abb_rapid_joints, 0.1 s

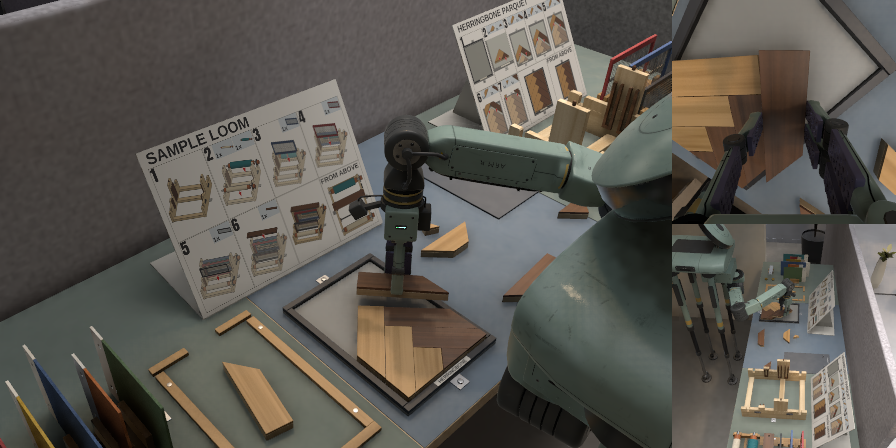R joints 81 99 -75 121 -67 98 3, 579 -105 888, -9 9 -99, 65 -75 -13, 43. Torso joints 586. Base. Camera 16 565 1677, 58 -54 -62, -68 -73 0
MoveAbsJ [80.5,99.1,-74.6,121.0,-66.8,98.4,2.7], vmax, fine, tool0;
g_MoveTo 43.4;
Set_torso [586.1];
Set_base [0.0,0.0,0.0];

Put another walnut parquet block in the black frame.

MoveAbsJ [79.8,98.4,-74.7,121.1,-67.3,98.5,-0.1], vmax, fine, tool0;
g_MoveTo 33.6;
